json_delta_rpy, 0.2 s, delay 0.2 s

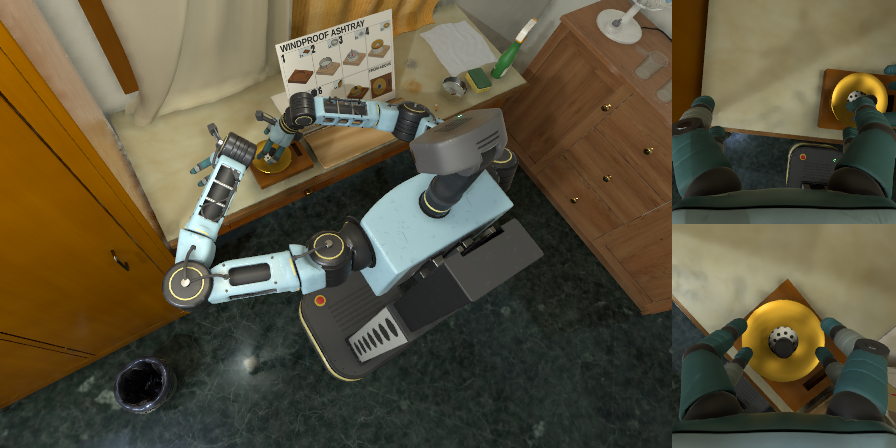R 532 144 877, 28 32 -91, 76 -65 0, 76, tips 19 -46 131, 19 46 131, -19 45 131, -19 -46 131. L 483 305 958, 47 5 -88, 10 -100 0, 112, tips 19 77 125, 19 -77 125, -19 -77 124, -19 77 125. Base. Camera -107 453 1903, 28 -31 -91, -52 -85 13

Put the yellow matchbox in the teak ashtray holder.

{"right": {"position": {"x": -2.4, "y": -45.7, "z": 1.3}, "rotation": {"roll": -0.2, "pitch": 0.0, "yaw": 3.4}}}
